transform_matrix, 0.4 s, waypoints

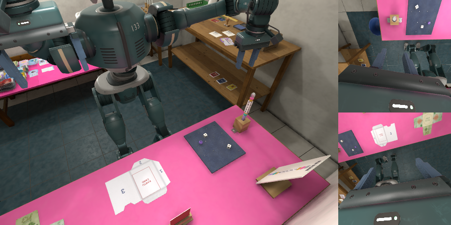R 416 -221 487, 0 0 -100, 0 -100 0, 110. L 402 385 307, 0 0 -100, -23 -97 0, 45. Base. Camera 817 -159 702, -61 31 -73, 47 88 -3
right matrix: 1.000 0.000 -0.001 0.416 0.000 -1.000 0.001 -0.221 -0.001 -0.001 -1.000 0.487; gripper: 0.110
left matrix: 0.973 -0.229 0.000 0.402 -0.229 -0.973 -0.001 0.385 0.000 0.001 -1.000 0.307; gripper: 0.045
base: 0.000 0.000 0.000

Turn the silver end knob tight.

done
